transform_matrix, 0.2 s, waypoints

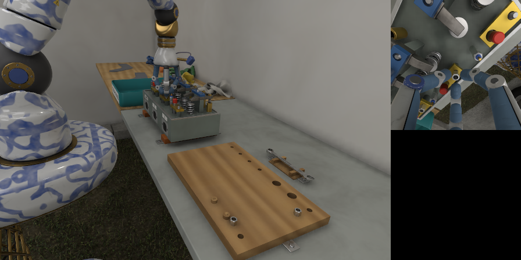R 439 218 126, 0 1 -100, -99 -17 0, 18, tips 0 -17 147, 14 8 146, -15 8 146. Base. Camera 163 -577 354, 41 82 -41, 90 -43 4
matrix: 0.166 -0.986 -0.004 0.439 -0.986 -0.166 0.007 0.218 -0.008 0.003 -1.000 0.126; gripper: 0.018; thumb: 0.000 -0.017 0.147; index: 0.014 0.008 0.146; middle: -0.015 0.008 0.146
base: 0.000 0.000 0.000

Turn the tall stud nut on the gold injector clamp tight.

matrix: 0.161 -0.987 -0.004 0.439 -0.987 -0.161 0.007 0.218 -0.008 0.003 -1.000 0.125; gripper: 0.017; thumb: 0.000 -0.016 0.147; index: 0.014 0.008 0.147; middle: -0.014 0.008 0.146
